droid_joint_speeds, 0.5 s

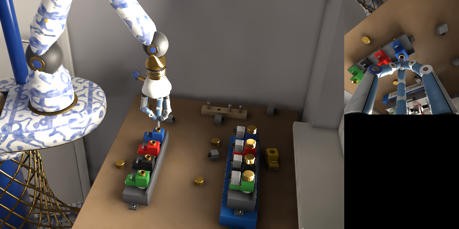R joints 18 17 0 127 0 35 -29, 396 -107 964, 0 0 -100, 98 20 0, 7, tips 0 -12 146, 10 5 146, -10 6 147. Torso joints 586. Base. Camera 301 -1218 1758, 10 81 -58, 99 -13 0

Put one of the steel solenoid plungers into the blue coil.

[-0.04, -0.02, -0.01, 0.05, -0.03, -0.07, 0.05, 1.00, 0.000, 0.000, 0.000, 0.000, 0.000, 0.000, 0.000, 0.000, 0.000, 0.000, 0.000, 0.000, 0.000]
